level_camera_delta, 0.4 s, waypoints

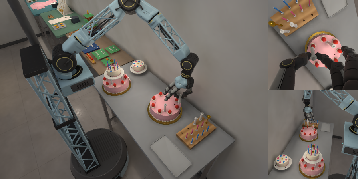R 246 861 809, -8 100 0, -100 -8 0, 9, tips 0 -17 175, 30 98 175, 0 15 177, -30 97 175. Camera 1075, -5 69 72, 100 8 0

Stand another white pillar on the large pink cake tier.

R484532544500500501491t500511495i500497501m500484493r500499501
